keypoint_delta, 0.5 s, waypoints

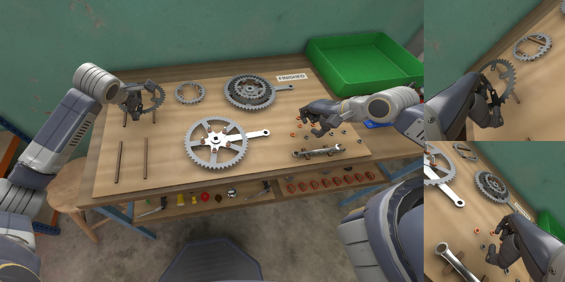R 315 502 389, 0 100 0, -39 0 92, 14, tips 18 26 107, 17 68 108, 6 43 74, -10 40 66, -21 39 59. L -243 485 450, -1 100 0, 10 0 -99, 24, tips 16 -20 106, 16 -74 108, 6 -44 68, -10 -41 61, -21 -40 56. Base. Camera 541, 0 83 56, 100 0 0

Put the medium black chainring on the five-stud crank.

R500500500499500504502500496t500500500i500500500m500500500r499500501l500500500 L659495400494501515506501485t500497500i500503499m500500499r500500500l501500500 B500500500
